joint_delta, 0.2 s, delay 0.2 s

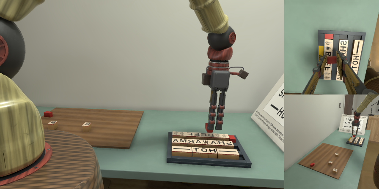R joints 59 30 28 78 1 44 -140, 367 -548 89, 1 2 -100, -99 17 0, 32. Torso joints 231. Base. Camera -392 -195 386, 96 -14 -25, -14 -99 0

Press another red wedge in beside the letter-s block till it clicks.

R565542486455487516494491 B500500500
